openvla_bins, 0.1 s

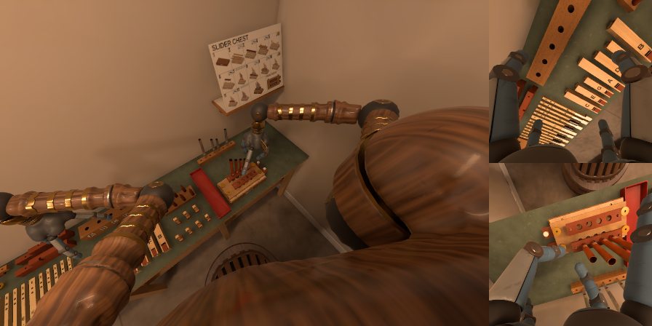R 52 -40 917, -5 64 77, -92 -32 21, 34, tips 0 -27 179, 146 0 158, 0 27 179, -146 0 158. L -703 281 696, 0 56 83, 91 -35 24, 195, tips 0 110 179, 110 0 179, 0 -110 179, -110 0 179. Base. Head -25 56. Camera 1716, 0 -55 -83

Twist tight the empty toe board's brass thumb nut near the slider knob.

138 137 139 122 125 129 44 128 128 128 128 128 128 128 128 128 128 128 128 128 128 128 128 128 128 255 128 128 128 128 128 128 128 128 128 128 128 128 128 128 128 128 128
